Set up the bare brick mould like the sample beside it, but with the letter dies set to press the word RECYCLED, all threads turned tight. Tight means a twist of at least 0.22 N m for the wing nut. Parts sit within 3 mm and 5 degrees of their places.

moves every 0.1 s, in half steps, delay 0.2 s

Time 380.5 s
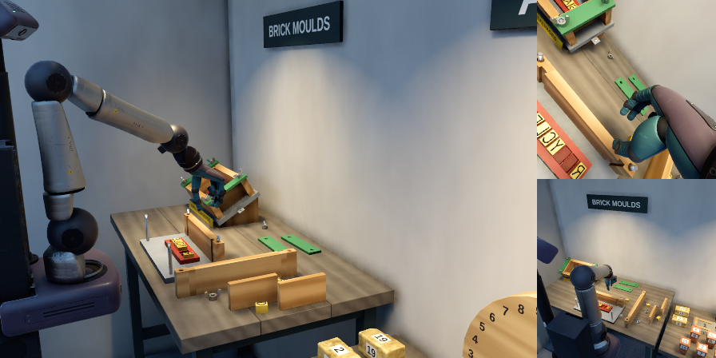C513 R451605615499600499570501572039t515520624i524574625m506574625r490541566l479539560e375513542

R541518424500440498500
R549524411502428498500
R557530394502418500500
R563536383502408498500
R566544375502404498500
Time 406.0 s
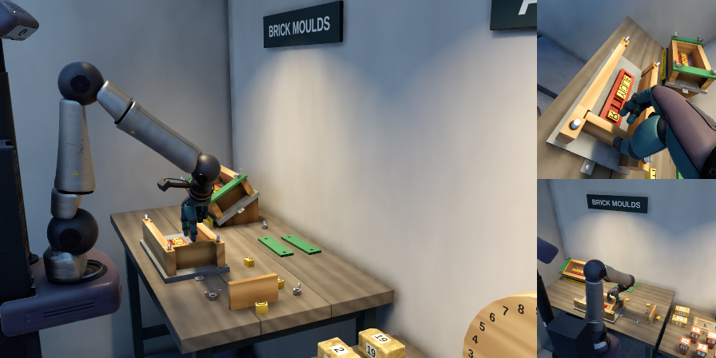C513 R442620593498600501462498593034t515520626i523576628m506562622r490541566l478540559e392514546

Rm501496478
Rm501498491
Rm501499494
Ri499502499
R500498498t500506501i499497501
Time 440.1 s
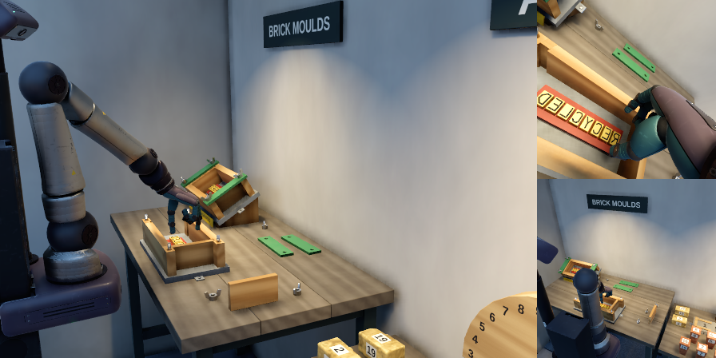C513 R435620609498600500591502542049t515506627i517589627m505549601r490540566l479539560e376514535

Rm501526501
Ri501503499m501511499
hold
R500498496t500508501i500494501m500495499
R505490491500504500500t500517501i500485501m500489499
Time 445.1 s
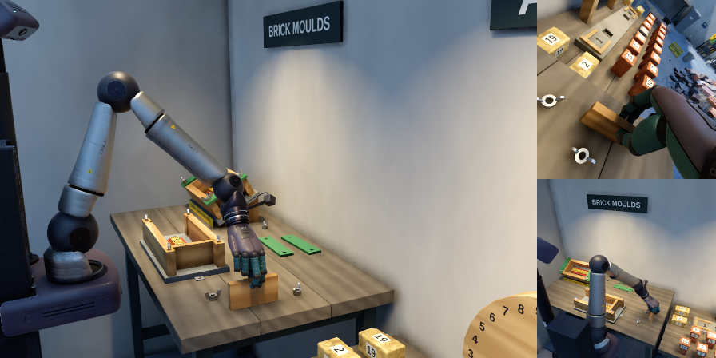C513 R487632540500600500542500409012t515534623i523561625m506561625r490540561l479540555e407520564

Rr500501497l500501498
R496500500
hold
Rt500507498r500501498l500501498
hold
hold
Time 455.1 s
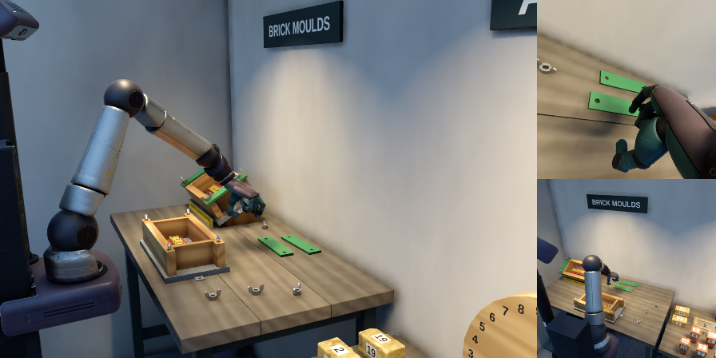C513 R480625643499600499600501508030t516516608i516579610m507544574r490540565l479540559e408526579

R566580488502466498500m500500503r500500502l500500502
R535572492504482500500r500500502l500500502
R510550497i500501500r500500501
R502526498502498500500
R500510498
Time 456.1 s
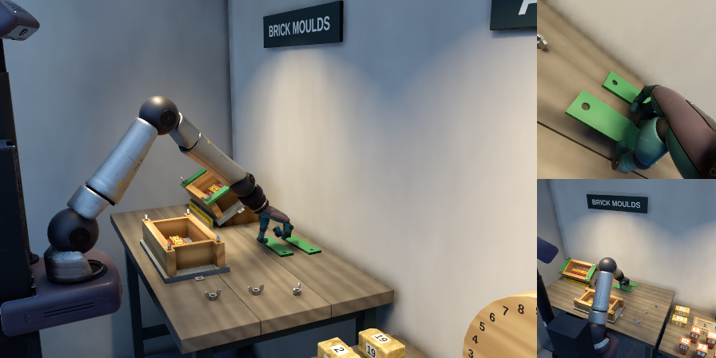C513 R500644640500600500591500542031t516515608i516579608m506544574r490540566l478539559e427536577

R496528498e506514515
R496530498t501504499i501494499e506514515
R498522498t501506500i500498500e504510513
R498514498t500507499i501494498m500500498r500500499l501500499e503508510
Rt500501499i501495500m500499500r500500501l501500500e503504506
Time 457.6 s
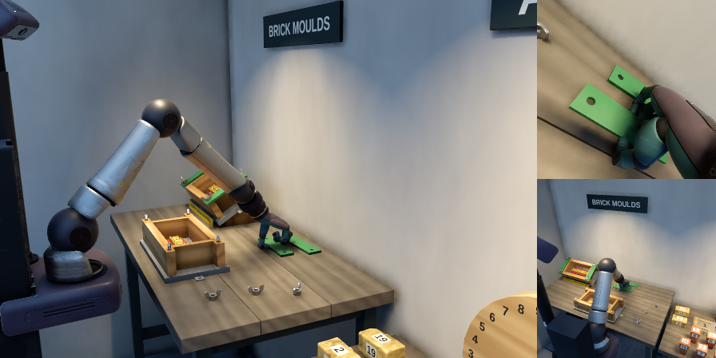C513 R500649640500600500591500542023t516520607i517574607m506543568r491540561l479540554e428538580

R498460498
R484430500500492498500
R457402505502478498500m500501498r499501499l500501499
R420396510500460498500
R389402517500444500500
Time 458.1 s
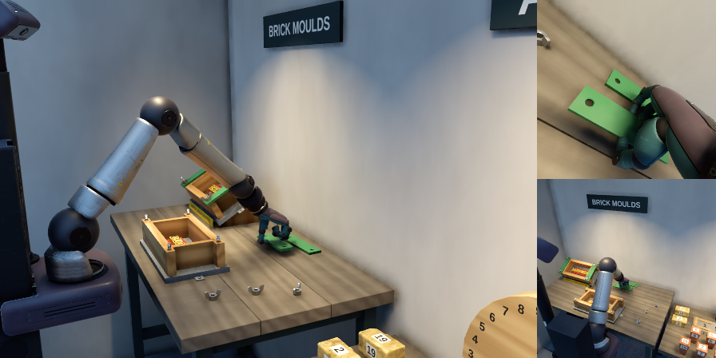C513 R499643641500600500590500544023t516520607i517574608m507543565r491541557l479540552e428536578

R366416522500430500500t502518494m500501499r500501499l500501499
R354428524500424500500e499474393
R348440526500420500500
R344446525500418500500
R340452527502416502500
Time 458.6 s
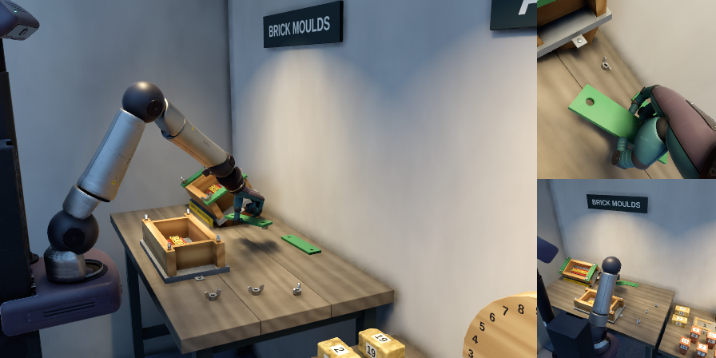C513 R475627645500600500565500576024t517520607i517573608m506545563r490542556l478542551e423526560

R338458526502416502500
R338464526502416502500
R338470526502416502500
R338478526500416502500
R340488527500418502500
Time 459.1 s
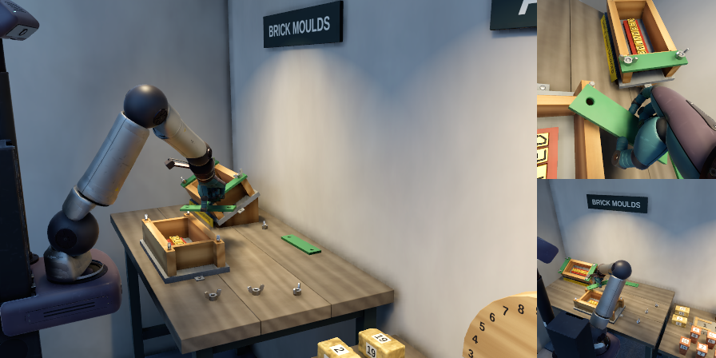C513 R444619650501600500513500599024t517520607i517573608m506545563r490542556l478542551e428527545

R360502523502428502500e567558532
R391518517502444502500
R428522509502464502500
R461516503500480502500
hold
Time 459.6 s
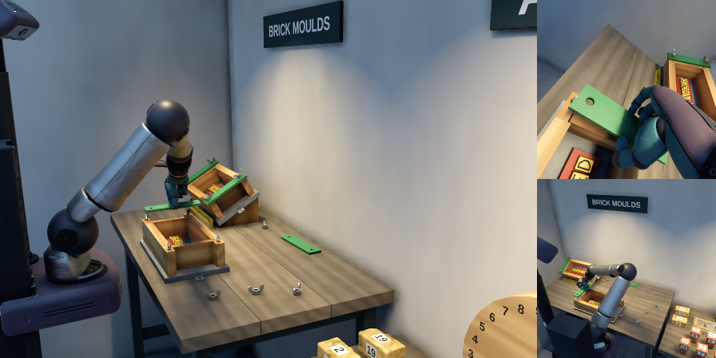C513 R416619655500600500464500593024t517520607i517573608m506545563r490542556l478542551e439537548

hold
hold
hold
R498500500496498501500
R496504501494498503500
R498508504494498503500
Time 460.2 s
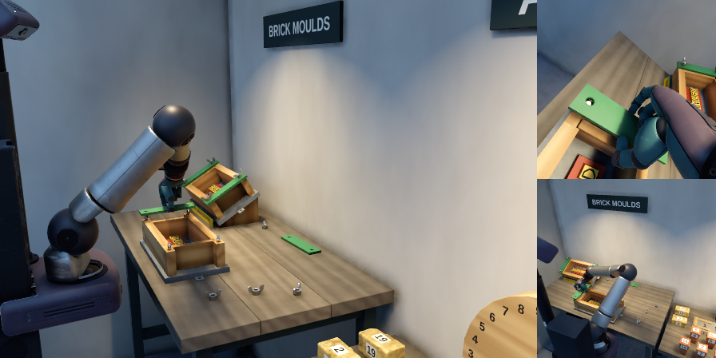C513 R413621656500600499458500591024t517520607i517573608m506545563r490542556l478542551e442540550

R498510502
R498512498
R499514496
R498514498
R500512498
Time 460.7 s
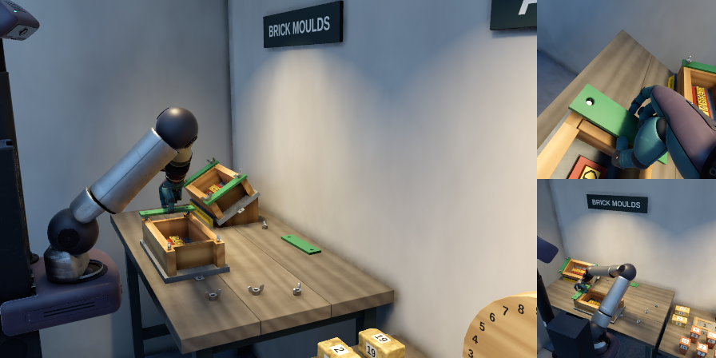C513 R412623657498600496457503590024t517520607i517573608m506545563r490542556l478542551e443541553

R500508498
hold
hold
hold
hold
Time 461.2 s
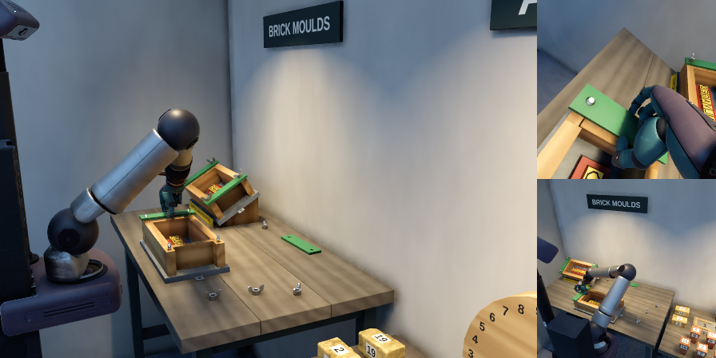C513 R412626657498600496457503590024t517520607i517573608m506545563r490542556l478542551e444542554

R498498498
R498504498t501514496i502487495r500501500
R498506498t500505499i500495499
Rt500499500i500501500r500499500
Rt500497500i500503500r500499500
Rt499495500i500505500
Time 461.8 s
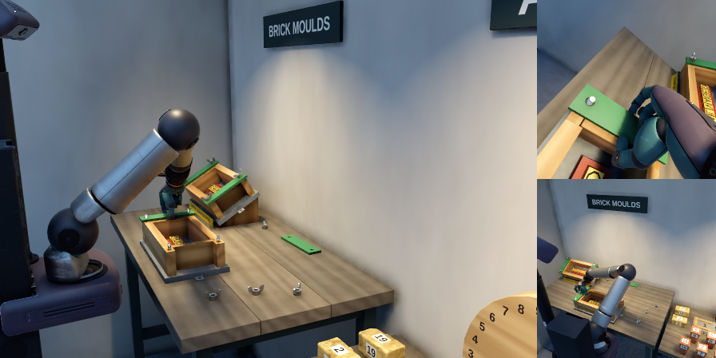C513 R412627657498600496457503590025t517519607i517573608m506545563r490543556l478542551e444542554

R500498498t498495502i499506502m500499505r500500503l500499503
R500490496t498497501i499503501m500498507r500499503
R504474497t499498500m500498507r500499507l501498506
R513458496500504500500t500500499i500499499m500500506l500499504
R541450493500518500500m500500504l500500503
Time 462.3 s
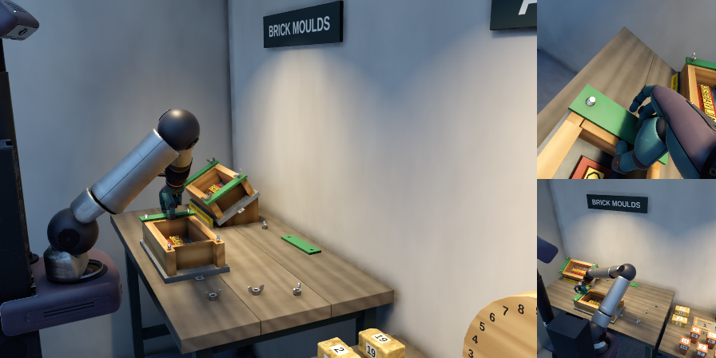C513 R412627657498600496457503590033t515514608i516580609m506544567r490541558l478541553e444542554

R576452487500532500500t501501500m500500503r500500502l500500502
R611462483500546498500r500500502
R637472481502556498500
R650482478502562498500r500500501l501500501e474476465
R656490477502564498500e477480477
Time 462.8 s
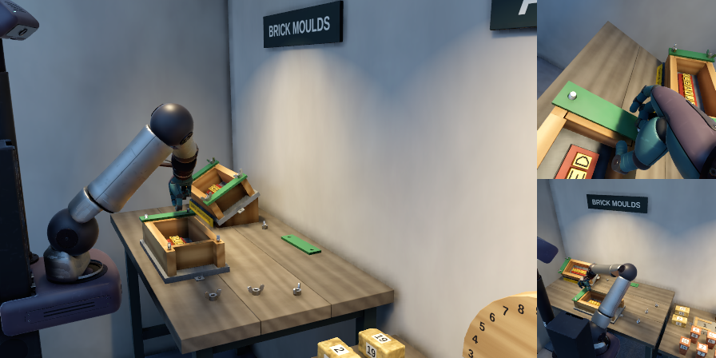C513 R422619655498600496470503595031t516515608i516579608m506543574r490540565l478539558e440538548

R658496477502564498500
R658502479500564498500
R658508479500564498500
R658512479500564496500
R656516479502564496500
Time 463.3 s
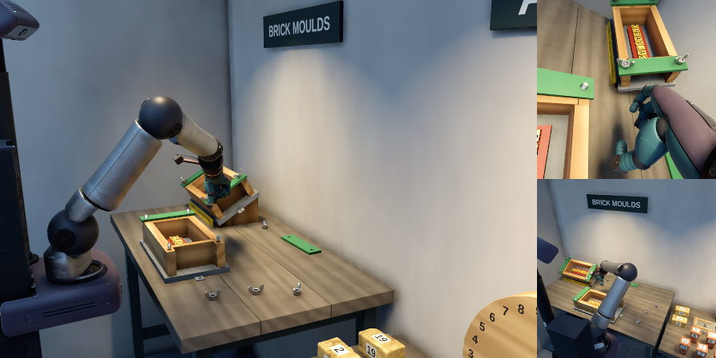C513 R454617651497600498514502599031t516515608i516579608m506543574r490540566l479539559e436533544

R656522479500564496500
R654530479500564496500
R654538479500564496500
R650548480500562496500e524534569
R643558481500560496500e531546572
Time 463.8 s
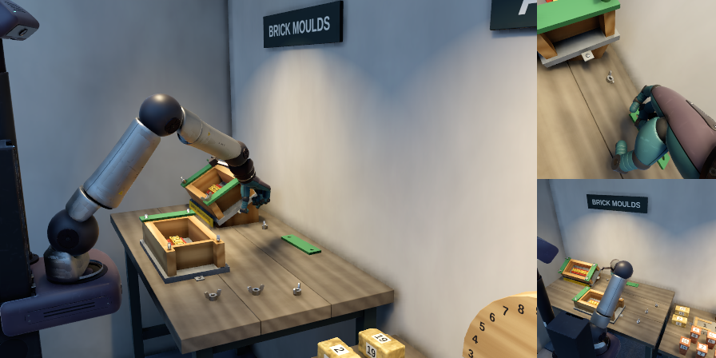C513 R485621648498600500555502583031t516515608i516579608m506543574r490540566l479539559e435533552

R629574484500554496500
R611586485499546496500
R578586489498532498500
R545576493498520498500
R521552496
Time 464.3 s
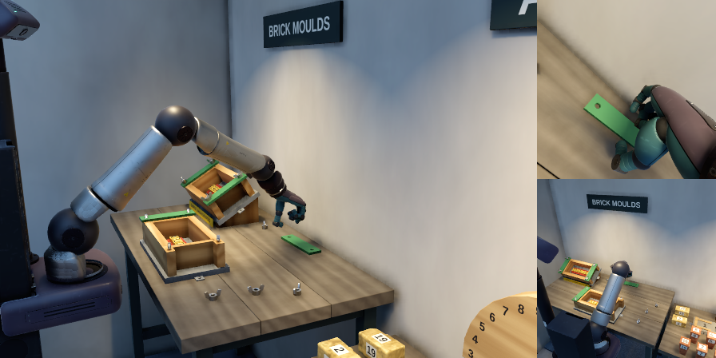C513 R514634644499600500584501555031t516515608i516579608m506543574r490540566l479539559e441542566

R506528499500504498500
hold
hold
hold
hold
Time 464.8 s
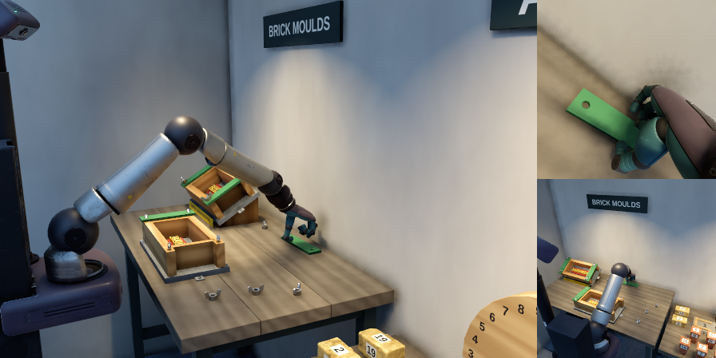C513 R520644643500600500588500547031t516515608i516579608m506543574r490540566l479539559e444548572

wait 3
R498498500
hold
hold
R498520500
R500536502t500504499i500494500
R500538502t500506500i500498500
R502524500t500507499i501494498m500500498r500500499l500500499
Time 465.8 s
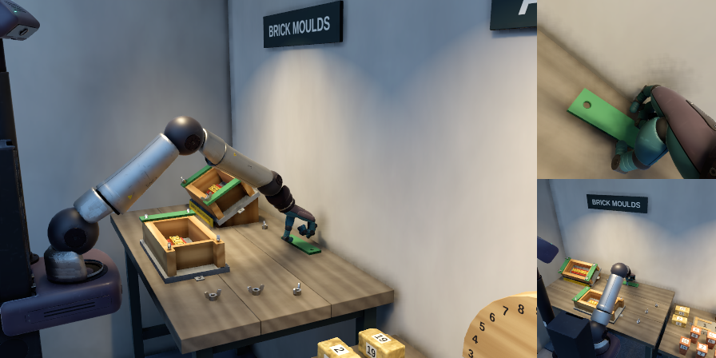C513 R520644644500600500588500547031t516515608i516579608m506543574r490540566l479539559e444548572

Ri500499499m500501500r500500501l500500501
R498506498t501503499i501495499r499500500l500499500
Rt501509497i502489497m500500498r500500498l500500498
Rt502516495i503483494m500500497r500500497
Rt501517496m500500497r500500497l501500497
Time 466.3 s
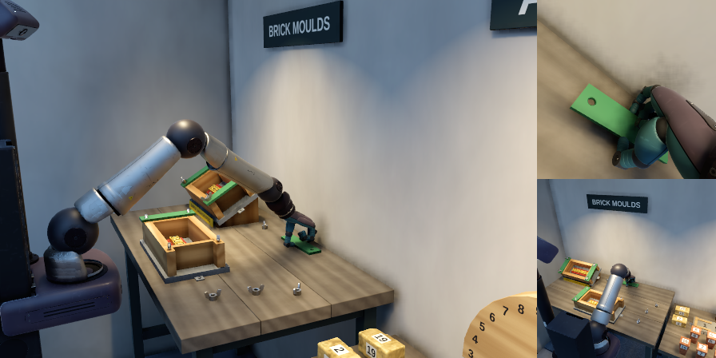C513 R520649644500600500588500547024t516520606i516575607m506544574r490540566l479539559e444550574

Rt501517495i502483494m500500497r500500497l501501498
Rm500500497r500500497l501501498
Rm500500497r500500497l500500498
Ri503483494m500500497r500500497l500500498
hold
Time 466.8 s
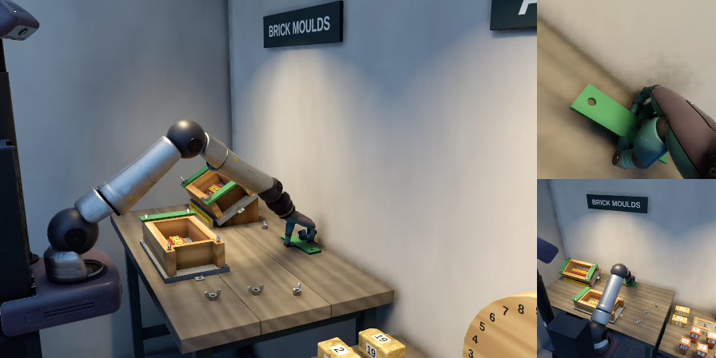C513 R520649644500600500588500547024t516520606i516574607m507544568r490540561l479540555e444551574

R497492496m500500497r500501498l500501498
R489470491500504500500
R474444479500512500500
R452412462502522500500m500501498r499501498l500501499
R430394443500534500500
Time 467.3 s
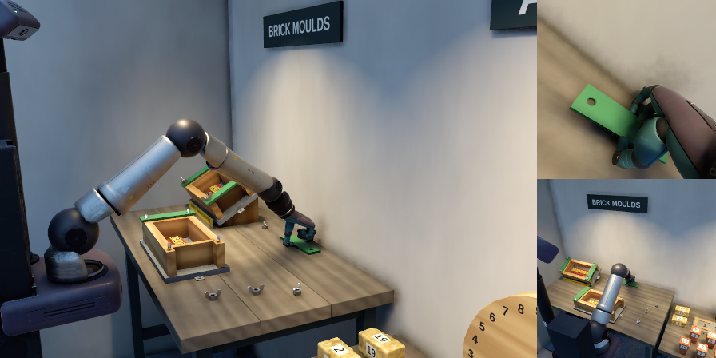C513 R519648644500600500589500546023t516520607i517574608m507544564r490541558l479541552e444550574

R410394429500542500500e387398482
R399402419500548500500r500502499e378404479
R392412414500552500500e374414475
R388422412500556500500e377426471
R384430409498560500500e382436463
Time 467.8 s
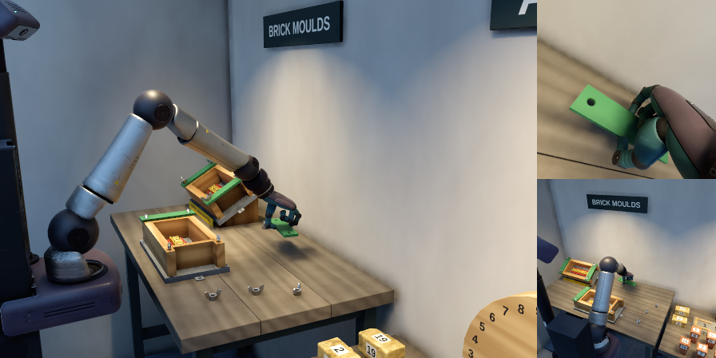C513 R504629632500600501597500523024t516520607i517574608m507545562r490543556l478542551e426532571

R381438405498566500500
R379444403498570500500
R377452402500574500500
R375460402500578500500
R373470402500582502500
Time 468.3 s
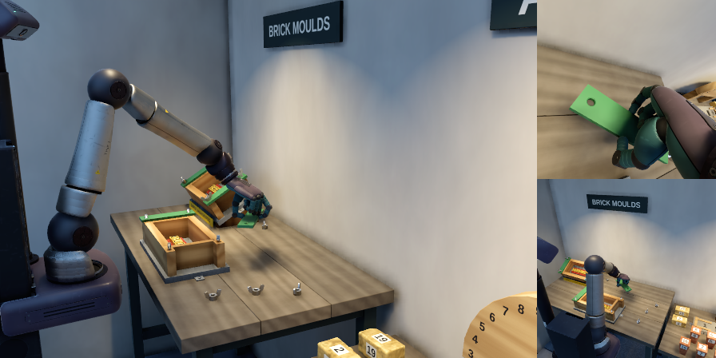C513 R480617614501600500598500480024t516520607i517574608m507545562r490543556l478542551e402518564

R373480402498588502500
R378496407498590502500
R388514414498592502500
R406532428498580502500
R432548449498560502500
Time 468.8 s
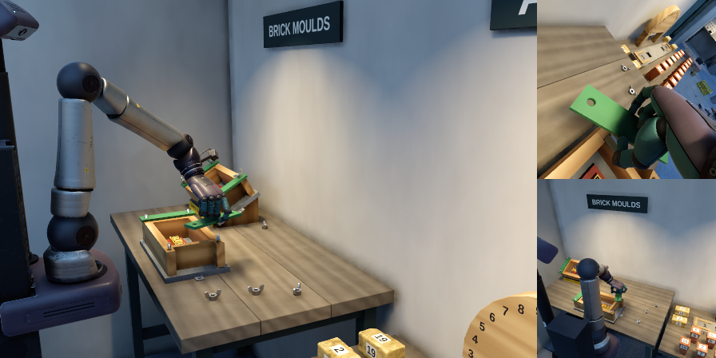C513 R455613595501600501570500429024t516520607i517574608m507545562r490543556l478542551e388514554

R459546469498538502500
R480532483498520502500
hold
hold
hold
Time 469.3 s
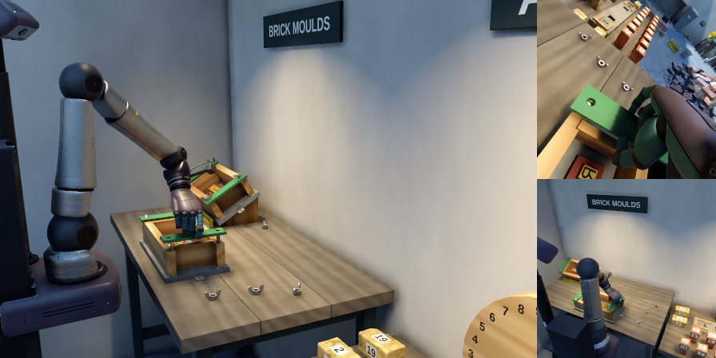C513 R444621587500600500542500409024t516520607i517574608m507545562r490543556l478542551e388514556

hold
R502498498502500500500
R504500499504502499500
R504504499
R502510498
R500514498502500500500
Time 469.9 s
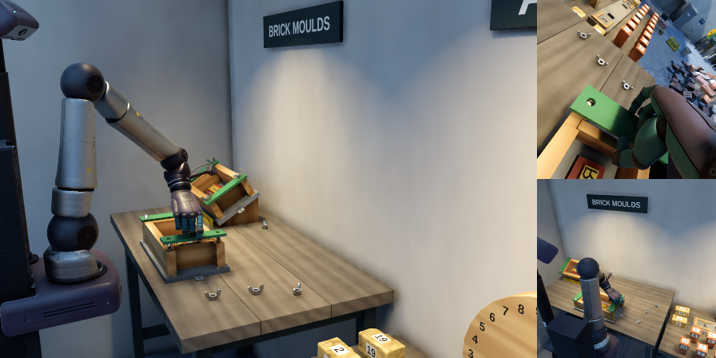C513 R445622587500600501541501409024t516520607i517574608m507545562r490543556l478542551e389515556

R500516498
R500514496
R500512496
R499508496
hold
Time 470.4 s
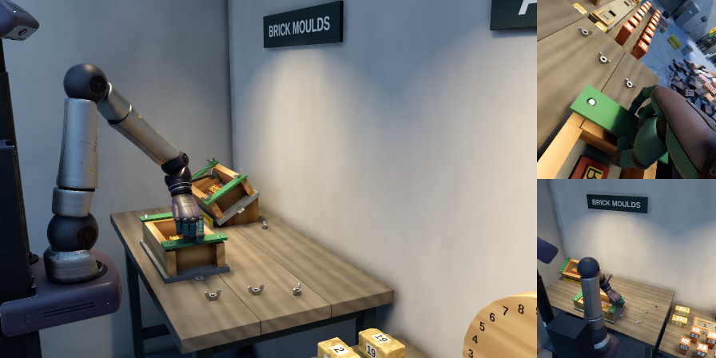C513 R445625587500600502541501409024t516520607i517574608m507545562r490543556l478542551e390515558

hold
R500496498t502517494
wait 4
R500496496
hold
hold
R500502496
R500508496t502513496i502487496
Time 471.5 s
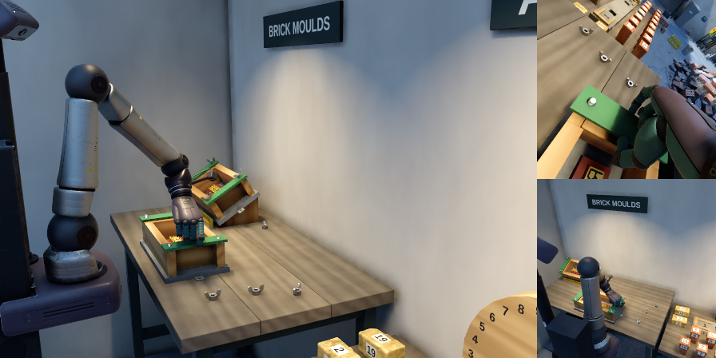C513 R445626587500600502541501409024t516520607i517574608m507545562r490543556l478542551e391515558

R500510496t500505499i500495499
R500508496t500499500i500501500
Rt498497500i500504500
Rt499496500i500505501
R500498498t498494502i499505502m500499505r500498504l501498502
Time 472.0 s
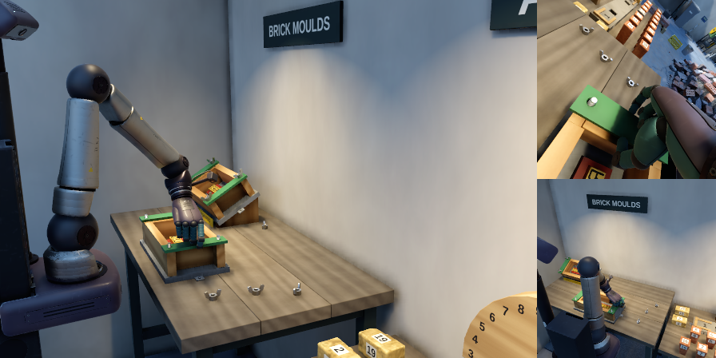C513 R445627587501600502541501409026t516519607i517575608m507545562r490543556l478542551e391515559

R498492498t500495502i499502501m500499506l501497503
R498480500t500496502m500500507r500498507l500498506
R498466498m500500506r500500504
R498456498t501501500m500500505r500500504l500500503
R498458498l501500502
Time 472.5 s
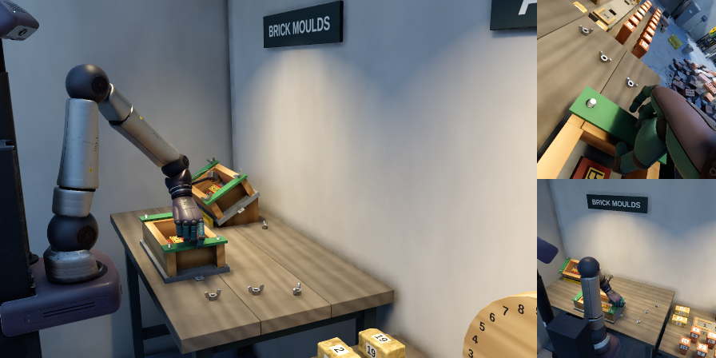C513 R445626587500600502541502409034t515513609i516579609m507544569r490541562l478539556e391515559

R498470498m500500502r500500502
R500484498r500500502l500500502
Rl500500501
Rr500499501
hold
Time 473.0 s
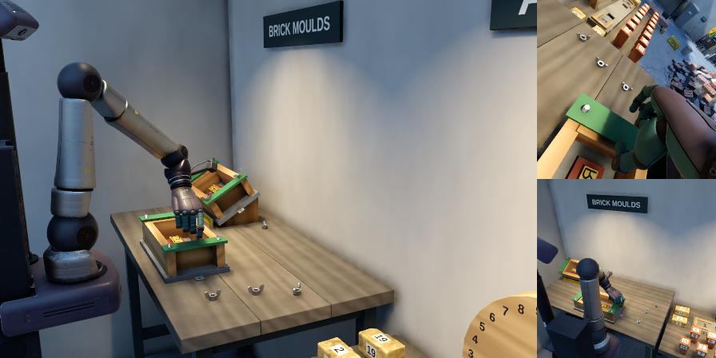C513 R445620587500600502541501409032t516514609i516579609m507544574r490541566l478539559e388514555

hold
Ri500501502
Rt501496507i499507509
Rt502488513i498516514
Rt500479513i500520511
Rt498481507i501514505
Rt498488501
Ri501503499
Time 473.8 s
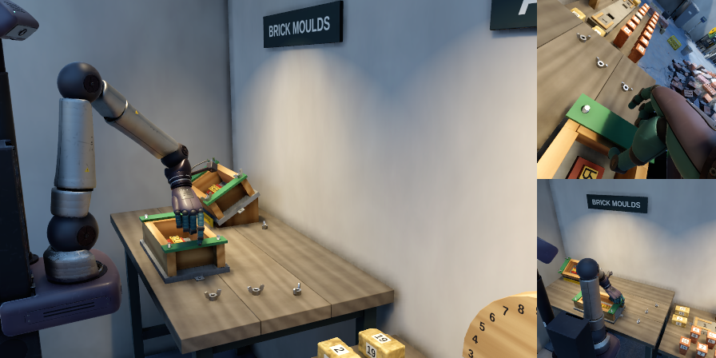C513 R445620587500600502541501409054t517501622i514597624m507544574r490540566l479539560e388514555

Rt499497499i500502499
hold
Rt500507501i500496500
R501492494t500517501i500489500
R503484490t500516501
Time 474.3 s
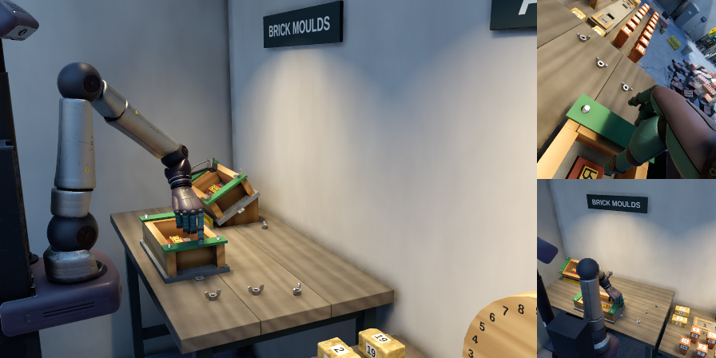C513 R445620587500600502541501409069t515488623i515602625m507544574r490540566l479539560e388514555

R507478479t500513500i500493499
R512478467498500500500t500514500i500491499
R518484454t500514500i500488500
R523490444t500511500i500488500
R526496435t501500500i500498500
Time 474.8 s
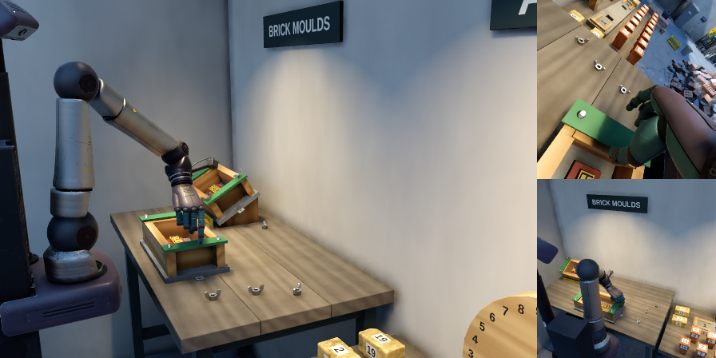C513 R446617585500600502541501409040t515510624i515587625m507544574r490540566l479539560e386514552

R527502429t501509499i501489499m500500498r500500498l500500499
R529508427498498500500t500502500i500495500m499500500r500501500l501500500
R529512425t500499500i500499500m500500501r500500501
R529516425t500510498i500490498m500500499r500500499l500500499
R529520427t499500500i499500500m500500501r500499500l500500501
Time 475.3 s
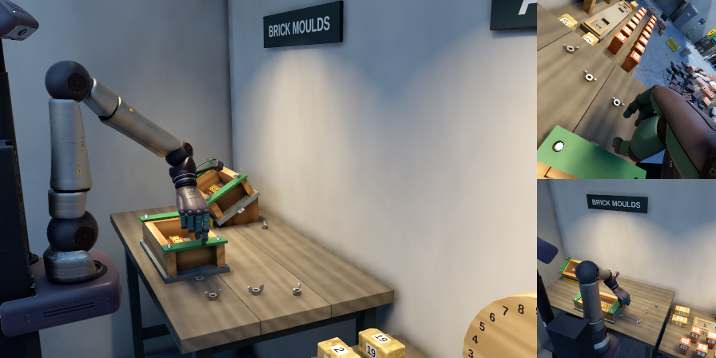C513 R451616573500600501541501409019t516523624i516571625m506544573r490540565l479539559e384513548

R527524429500500500500m500500501r500500501
R527528431t500495501m500500501r500500501l500500501
R526534435
R523540440
R518544450
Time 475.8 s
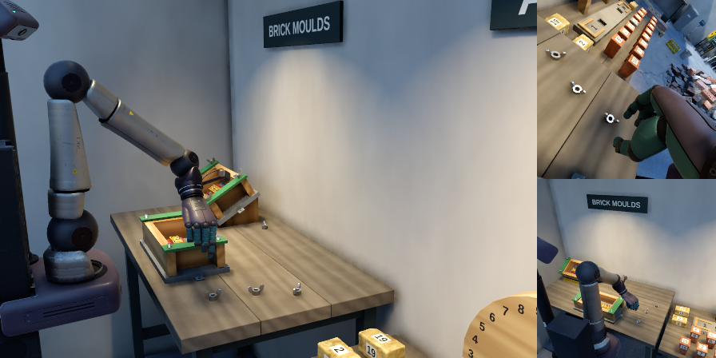C513 R457621558500600500542500409020t515522624i515572625m506544574r490540566l479539560e384513547

R513546461
R509546477
R503546488
R501540494
R500532498
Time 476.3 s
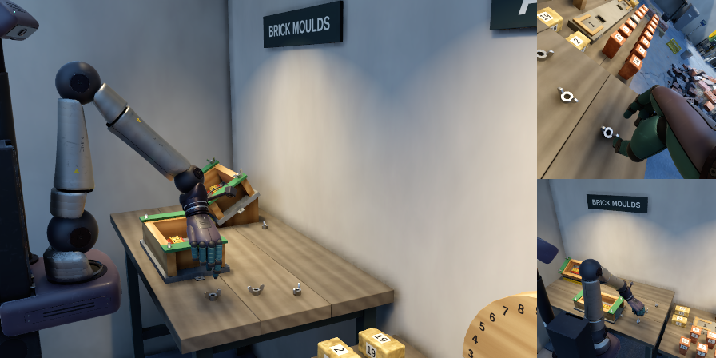C513 R461629549500600500542500409021t515522624i515572625m506544574r490540566l479539560e389514551

R498520498
hold
hold
hold
R500500498
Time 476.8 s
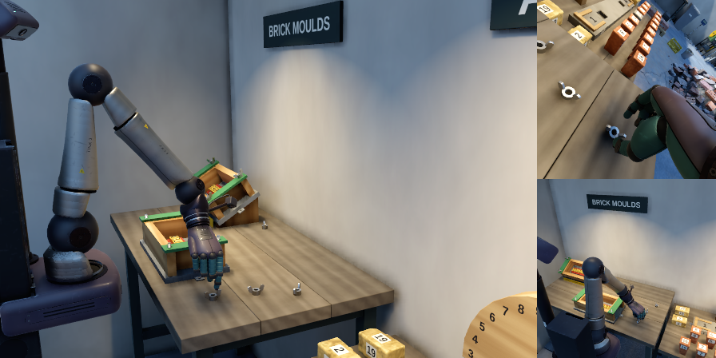C513 R461635548500600500542500409021t515522624i515572625m506544574r490540566l479539560e394515554

hold
R500506498t500501500i500499500
R498522498
R496536500500498500500
R496546500
R496540500500496500500t500510500i501490500
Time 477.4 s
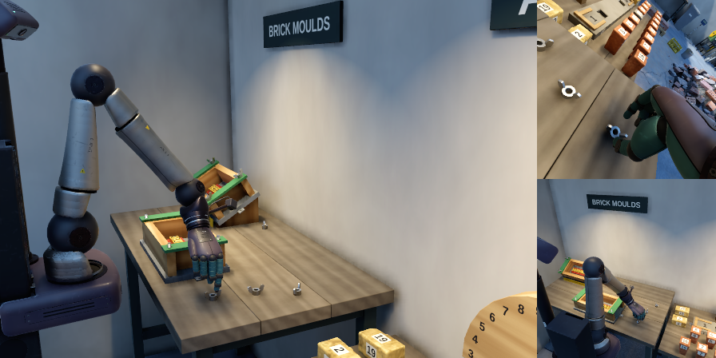C513 R461637548500600500542500409020t515522624i515572625m506544574r490540566l479539560e395515555

R498528498t500503500i500497500r500500499l500500499
Rt500502500i500497500
R498506498t500504500i500495500
Rt500504500i500495500l501500500
Rt500505500i500495500r500500501
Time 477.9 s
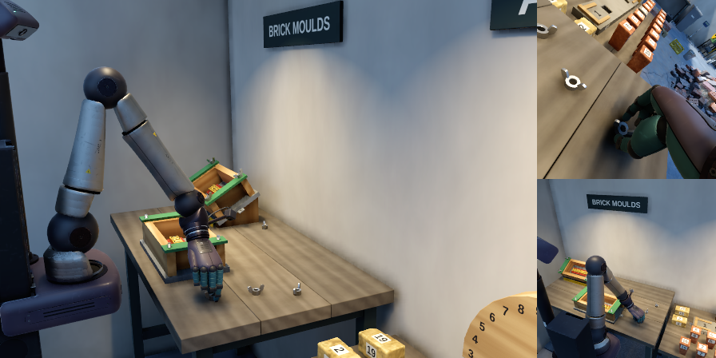C513 R461644548500600500544500410013t515527624i515566625m506544574r490540566l478539559e401517560

Rt500502499i500497499
Rt500506498i501493498m500500499r500500499l500500499
Rt501510497i502489496m500500497r500500497l500500497
Rt501511497i502489497
R498496500t501511497m500500497r500500497l501501497
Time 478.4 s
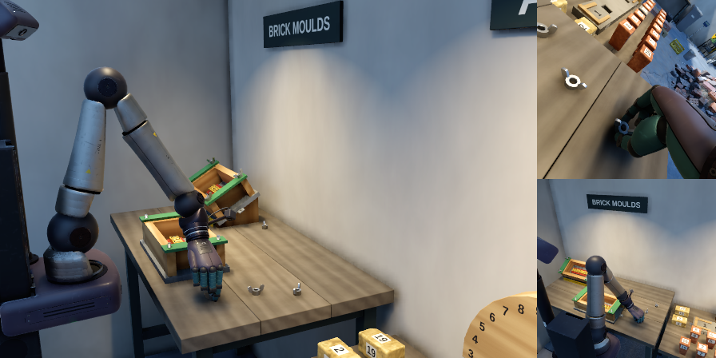C513 R461644548500600500544500410007t515530624i515562625m506544574r490540565l479539559e401517560

R494478503t501509498i501492498m500500497r500500497
R486454512t500506499i500495499m500500497r500500497l501501498
R468430528t500504499i500496499m500500497r500500497l500500498
R448414548m500500497r500501498l500501498
R429406566i501494498
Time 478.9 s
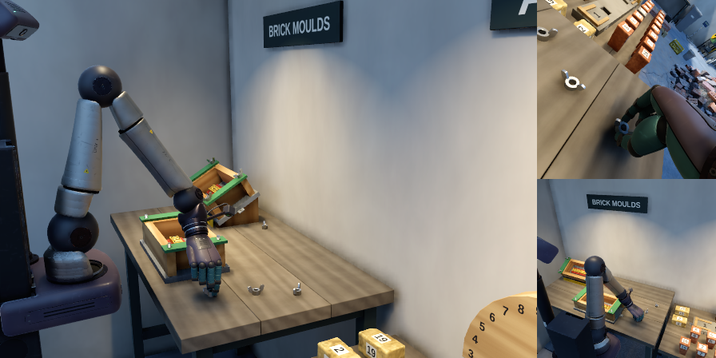C513 R460640550500600500544500410007t515531624i516562626m506544569r491540561l479540554e398516558

R418406577t501507499i501493498r499502499l500501500
R411410584t501508498i501493498m500500498
R407416587t501510498i501492498m500501498r499501498l500500499
R407426587t500510497i501491497m500501498r500501498l500500498
R411438584t501511497i502489497m500501498
